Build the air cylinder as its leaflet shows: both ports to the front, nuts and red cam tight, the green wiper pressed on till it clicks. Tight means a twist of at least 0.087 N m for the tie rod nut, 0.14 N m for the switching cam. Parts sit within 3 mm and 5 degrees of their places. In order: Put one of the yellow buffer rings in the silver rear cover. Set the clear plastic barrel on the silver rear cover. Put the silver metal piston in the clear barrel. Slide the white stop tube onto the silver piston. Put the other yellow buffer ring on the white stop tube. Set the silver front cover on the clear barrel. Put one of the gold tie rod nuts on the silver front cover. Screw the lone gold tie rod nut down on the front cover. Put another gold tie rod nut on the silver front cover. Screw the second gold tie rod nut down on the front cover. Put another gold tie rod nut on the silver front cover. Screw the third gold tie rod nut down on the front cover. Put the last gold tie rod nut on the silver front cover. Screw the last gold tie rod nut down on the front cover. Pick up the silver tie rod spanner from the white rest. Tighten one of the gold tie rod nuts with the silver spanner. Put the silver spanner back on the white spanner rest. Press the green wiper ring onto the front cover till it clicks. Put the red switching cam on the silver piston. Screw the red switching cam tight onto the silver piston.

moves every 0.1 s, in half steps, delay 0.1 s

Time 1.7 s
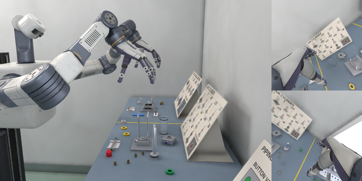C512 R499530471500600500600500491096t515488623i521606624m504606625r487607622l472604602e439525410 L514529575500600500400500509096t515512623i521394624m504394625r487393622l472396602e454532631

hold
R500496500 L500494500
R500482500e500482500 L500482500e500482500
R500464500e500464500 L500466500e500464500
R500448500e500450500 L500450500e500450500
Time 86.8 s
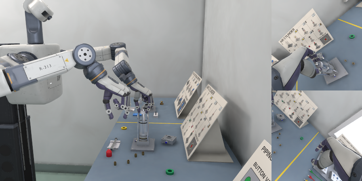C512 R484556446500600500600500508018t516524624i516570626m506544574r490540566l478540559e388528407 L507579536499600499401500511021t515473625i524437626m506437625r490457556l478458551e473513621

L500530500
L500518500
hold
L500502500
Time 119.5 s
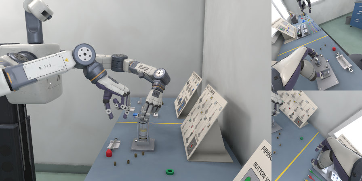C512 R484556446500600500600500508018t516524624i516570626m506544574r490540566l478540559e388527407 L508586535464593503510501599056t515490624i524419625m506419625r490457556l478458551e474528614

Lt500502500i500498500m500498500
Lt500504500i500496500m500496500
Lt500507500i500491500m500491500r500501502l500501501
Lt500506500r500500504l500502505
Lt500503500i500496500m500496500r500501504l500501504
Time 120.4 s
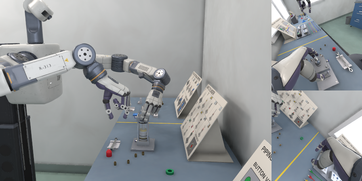C512 R484556446500600500600500508018t516524624i516570626m506544574r490540566l478540559e388527407 L508586536464593503510501599072t515497624i524410626m506410625r490460563l479461558e474528614

L500472500r500500502
L500454500e502470503
L500438500r500500502
L500428500
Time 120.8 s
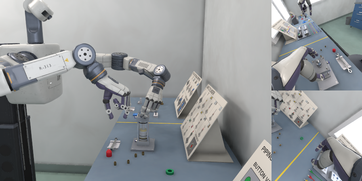C512 R484556446500600500600500508018t516524624i516570626m506544574r490540566l478540559e388527407 L508578536465593503510501599072t515496624i523410626m506410625r490460566l479461559e474524615

L499426498
L500438500
L500454500
L500474500
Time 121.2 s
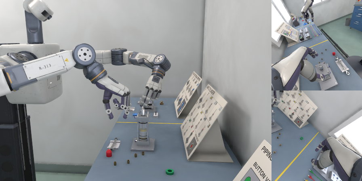C512 R484556446500600500600500508018t516524624i516570626m506544574r490540566l478540559e388527407 L508566535465594503510501599072t515496624i523410626m506410625r490460566l479461559e474518616

L500490500
hold
hold
hold
R500508507500496500500t500503500i500495499 L499500510501496497500e497490517
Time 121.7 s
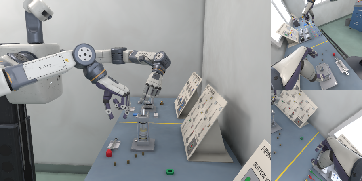C512 R484556446500600500600500508018t516524624i516570626m506544574r490540566l478540559e388527407 L508565535464593503510501599072t515496624i523410626m506410625r490460566l479461559e474518616

R502518518500490500500t500509498i501490497m500500498r500500498l501500499 L498498523501490497500e493484536
R504538536501480502500t500504499i500495499m499500500r500500499l501500500 L496494548499480496500
R507554553500472500500t499499501i499503501m500500501r500500501 L492492568498472494500
R508570567500466500500r500500501 L493492587501466490500
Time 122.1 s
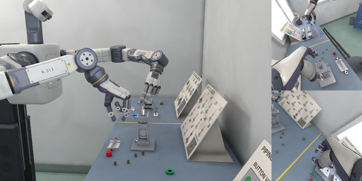C512 R484562451500600500598500519010t515529624i516565625m506543573r490540566l479540559e390530407 L508564543467594499499500600072t515496624i523410626m506410625r490460566l479461559e472515627

R508578574500460500500t500498501 L491490595502460489500e450474620
R509582575500458500500 L490490598502458489500e439472617
R511582574500458500500 L489490599501458490500e433474609
R511582574500458500500 L489490599502460489500e428478601
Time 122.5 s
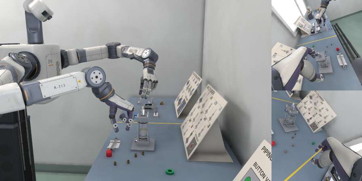C512 R486575464500600500591500541014t515527625i515568626m507544574r490540566l479540559e394536409 L506563558474596493476500597072t515496624i523410626m506410625r490460566l479461559e464511644

R511580574500460500500 L490490598503460491500e425480590
R509582575500460500500 L489490596504458492500e423486582
R509580575500460500500 L489490596504458492500e422488574
R510580573502460499500 L489490596506458491500e418492569
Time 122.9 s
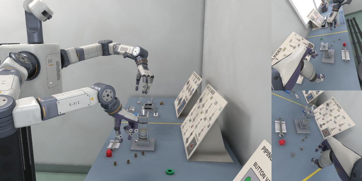C512 R488591478499600500577501564014t515527625i515568626m507544574r490540566l479540559e403546413 L505561577483598489451501587072t515496624i523410626m506410625r490460566l479461559e450507662

R509578568502462499500 L490490598509460492500e420494560
R507572553500470500500 L490490598509458492500
R504560538500480500500e524526522 L490490598507458493500
R502542518500490500500 L491490595507458493500
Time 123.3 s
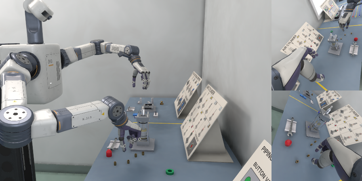C512 R489606490499600500559500581014t515527625i515568626m507544574r490540566l479540559e412557421 L503559598493599490426501567072t515496624i523410626m506410625r490460566l479461559e431507677

R500526507 L491490595508460494500
R500512500 L491490595511460495500
L491490595511458495500
L491492588509460496500
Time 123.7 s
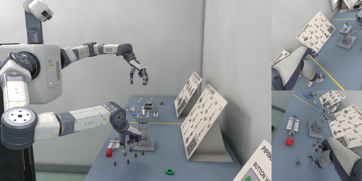C512 R489610491499600500558500582014t515527625i515568626m507544574r490540566l479540559e413558421 L501557616498600495411501545072t515496624i523410626m506410625r490460566l479461559e418512683

L493492579509464499500
L495494561507474500500
L498496540506484498500
R502502499 L499500520504492499500
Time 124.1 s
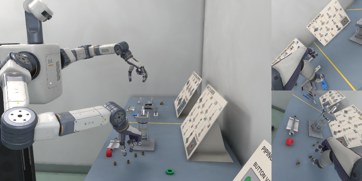C512 R490610491499600500558500582014t515527625i515568626m507544574r490540566l479540559e413558421 L500556629500600499404500527072t515496624i523410626m506410625r490460566l479461559e411516686

hold
hold
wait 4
R500506500
R500514500499498498500
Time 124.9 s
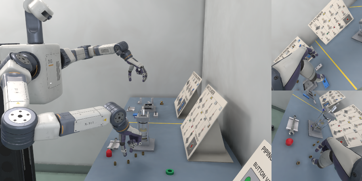C512 R490610491499600500558500582014t515527625i515568626m507544574r490540566l479540559e413558421 L500556630500600500403500526072t515496624i523410626m506410625r490460566l479461559e411516686

R499528498499496498500
R499536498500494500500
R500538500500494500500
R502534499
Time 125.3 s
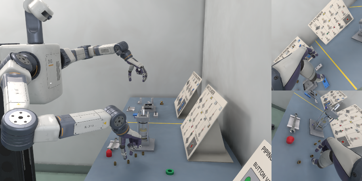C512 R490615491500600500555500583014t515527625i515568626m507544574r490540566l479540559e412560423 L500556630500600500403500526072t515496624i523410626m506410625r490460566l479461559e411516686

R500526500
R500518500
hold
R500502500
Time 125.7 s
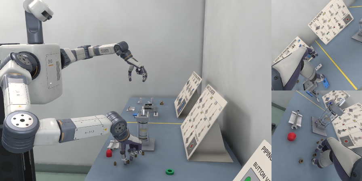C512 R490620491500600500555500584014t515527625i515568626m507544574r490540566l479540559e412561423 L500556630500600500403500526072t515496624i523410626m506410625r490460566l479461559e411516686

hold
Rt500507500i500494500
hold
Rt500507500i501494500
Rt500506500i501494500
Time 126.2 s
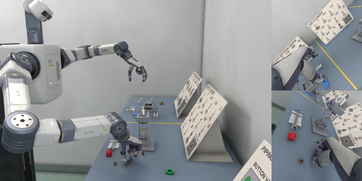C512 R490620491500600500555500584007t515532625i515563626m507544574r490540566l479540559e412561423 L500556630500600500403500526072t515496624i523410626m506410625r490460566l479461559e411516686

Rt500506500i501494500
Rt500506500i501494500
Rt500503499i500496499
Rt500508497i501492497m500500498r500500498l500500499
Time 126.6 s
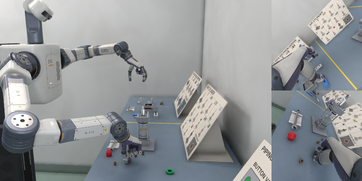C512 R490620491500600500555500584000t515537626i516559627m507544574r490540566l479540559e412561423 L500556630500600500403500526072t515496624i523410626m506410625r490460566l479461559e411516686

Rt501512495i502488495m500500497r500500497l500500497
Rt501513495m500500497r500500497
Rm500500497r500500497l501500498
R500498500m500500497r500500497l501501498
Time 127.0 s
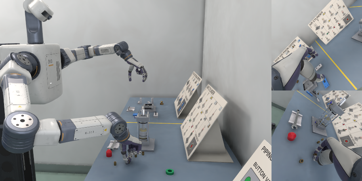C512 R490620491500600500555500584000t515538624i516558626m507544571r490540563l479540557e412561423 L500556630500600500403500526072t515496624i523410626m506410625r490460566l479461559e411516686

R500494500t502511496m500500497r500500497l500500498
R500490500m500500497r500500497l500500498
R500482500
R500472500m500500497r500501497l500501498
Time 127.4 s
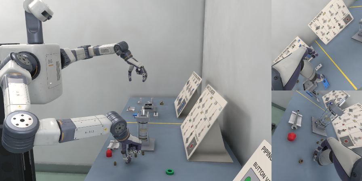C512 R490619491500600500555500584000t515538624i516558626m507544567r491540559l479540554e412561423 L500556630500600500403500526072t515496624i523410626m506410625r490460566l479461559e411516686

R500466500
R500470500m500500497l500501498
R500480500m500501498r499501499
R500490500
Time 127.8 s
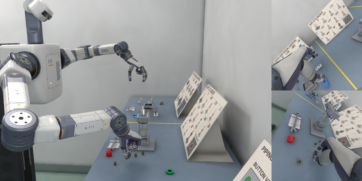C512 R490613491500600499555500584000t515538624i516558626m507544565r491541557l479541552e412559422 L500556630500600500403500526072t515496624i523410626m506410625r490460566l479461559e411516686

hold
Rm500500499r500502499l500501499
hold
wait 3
R500490500
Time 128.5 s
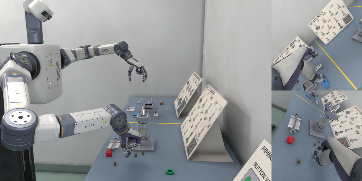C512 R490612491500600500555500584000t515538624i516558626m507545563r490543556l478542551e413559422 L500556630500600500403500526072t515496624i523410626m506410625r490460566l479461559e411516686

R502478503500498500500
R508456512502494499500
R515440526502486499500
R527430544500478500500
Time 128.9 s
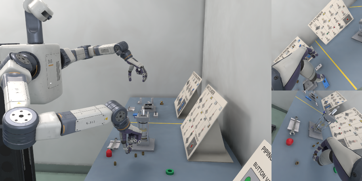C512 R491605493501600500551499586000t515538624i516558626m507545563r490543556l478542551e415557422 L500556630500600500403500526072t515496624i523410626m506410625r490460566l479461559e411516686

R534430559500470500500 L500500500
R541434569500464500500
R543436572500462500500
R544436574500460500500
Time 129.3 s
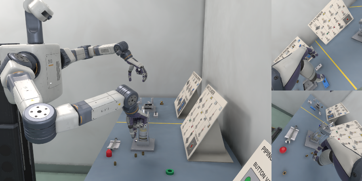C512 R497594504501600500534499594000t515538624i516558626m507545563r490543556l478542551e426556428 L500556630500600500403500526072t515496624i523410626m506410625r490460566l479461559e411516686

R544434574502460499500
R544434574502462499500
R543436572500462500500
R539444570500464500500t503511497
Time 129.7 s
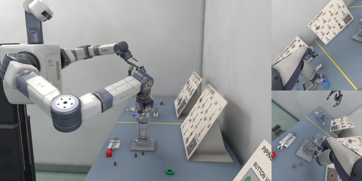C512 R506580519501600501506499600000t515538624i516558626m507545563r490543556l478542551e446551446 L500556630500600500403500526072t515496624i523410626m506410625r490460566l479461559e411516686

R534454562500468500500
R525476546502478499500e539472556
R518496527502486499500
R508512512
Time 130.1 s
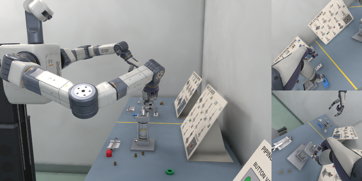C512 R512574529501600502489498599000t516537625i516557626m507545563r490543556l478542551e454546458 L500556630500600500403500526072t515496624i523410626m506410625r490460566l479461559e411515686

R502516503
hold
hold
hold
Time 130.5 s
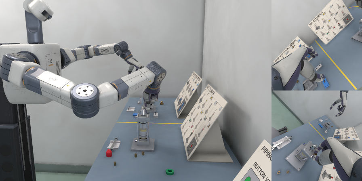C512 R512576529501600502488498599000t516537625i516557626m507545563r490543556l478542551e454546459 L500556630500600500403500526072t515496624i523410626m506410625r490460566l479461559e411516686

R500500500
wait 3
R500502500498498501500
hold
R500504500
R500508500497500499500
R500510500
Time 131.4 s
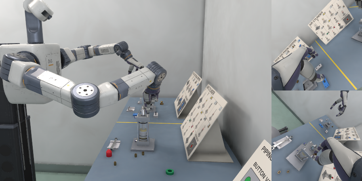C512 R512577529500600501488499599000t516537625i516557626m507545563r490543556l478542551e455546459 L500556630500600500403500526072t515496624i523410626m506410625r490460566l479461559e410516686

R500510500
R500508500
R500508500
hold
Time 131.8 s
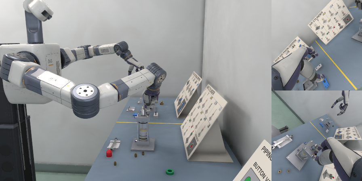C512 R512579529500600500488500599000t516537625i516557626m507545563r490543556l478542551e454547459 L500556630500600500403500526072t515496624i523410626m506410625r490460566l479461559e410516686

hold
hold
R500502500
R500504500
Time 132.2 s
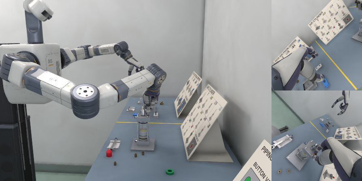C512 R512579529500600500488500599000t516537625i516557626m507545563r490543556l478542551e454547459 L500556630500600500403500526072t515496624i523410626m506410625r490460566l479461559e410516686

R500506500
R500506500t500511496
R500506500
hold
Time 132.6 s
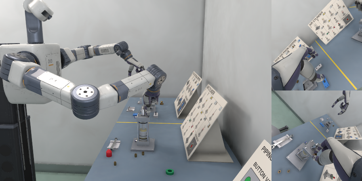C512 R512580529500600500488500599000t516538624i516557626m507545563r490543556l478542551e454548459 L500556630500600500403500526072t515496624i523410626m506410625r490460566l479461559e410516686

hold
hold
R498500501498502501500
R498500501498514501500
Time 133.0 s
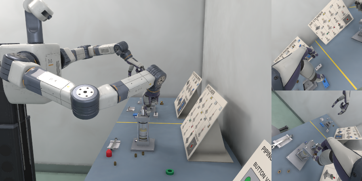C512 R512580529500600500488500599000t515537624i516557625m507545563r490543556l478542551e454548459 L500556630500600500403500526072t515496624i523410626m506410625r490460566l479461559e411516686

R498500501498532501500
R497502499500564500500
R497502499499592498500t503512496
R498502501499608498500
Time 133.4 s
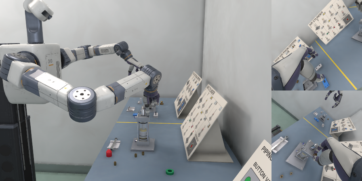C512 R512580529500600499524501597000t514537624i517557625m507545563r490543556l478542551e450550453 L500556630500600500403500526072t515496624i523410626m506410625r490460566l479461559e410516686

R498502501500614500500
R500502500502614499500
R501502502501616497500
R501502502499614498500
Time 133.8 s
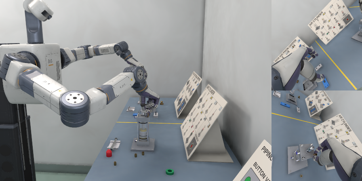C512 R512580530500600499584501555000t515537624i517557625m507545562r490543556l478542551e447552449 L500556630500600500403500526072t515496624i523410626m506410625r490460566l479461559e410516686

R501500502499614498500e525510553
R501502502499616498500
R502500499497612499500
R502500499497588499500
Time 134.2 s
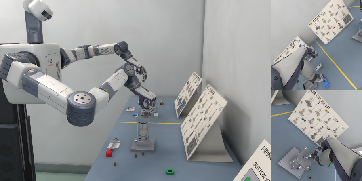C512 R512580530500600500599500484000t515537624i517557625m507545562r490543556l478542551e452554461 L500556630500600500403500526072t515496624i523410626m506410625r490460566l479461559e411516686

R502500499497560499500
R502500499497530499500
R501500497498512501500
hold
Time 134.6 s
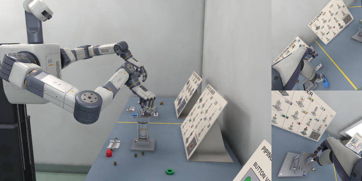C512 R512580530500600499591499458000t515537624i517557625m507545562r490543556l478542551e454555467 L500556630500600500403500526072t515496624i523410626m506410625r490460566l479461559e411516686

hold
hold
R500500500500496500500t501506498i500495498e502494496
R500500500500492500500t500501500i500499500e501492490
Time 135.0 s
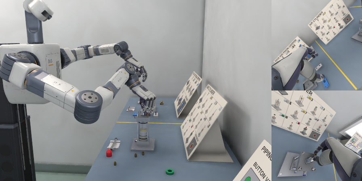C512 R512580529500600499591500458000t516537624i517557625m507545562r490543556l478542551e455555468 L500556630500600500403500526072t515496624i523410626m506410625r490460566l479461559e411516686

R502498499500482500500t500498500i500502500
R501500497500468500500t500496500i500504500
R501500497501438502500t500494500i499506500m500500502r500499502l500499501
R499500498501410502500m500497504r500497503l501497503 L500500500
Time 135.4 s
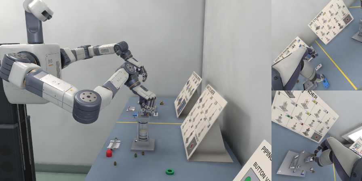C512 R512580529500600499598500478006t516532625i516561625m507545563r490543556l478542551e453554462 L500556630500600500403500526072t515496624i523410626m506410625r490460566l479461559e410516686

R500500500501392502500i499502500m500499507r500498506l501498506
R500500500501386502500m500500504r500499504l500499503e471484431
R500500500503386501500m500500503l500500502
R500498500503388501500m500500502r500500502l500500502
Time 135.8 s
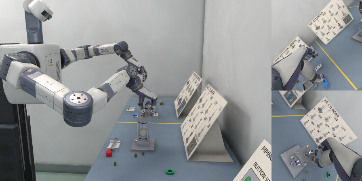C512 R512580529499600498592502539009t515530625i515564626m507543569r490540561l478540555e449552452 L500556630500600500403500526072t515496624i523410626m506410625r490460566l479461559e410516686

R501498502503388501500
R501498502503388501500m499500502r500500502
R501498502503388501500m499500502r500500502l500500502
R501498502503394501500m500500502r500500502
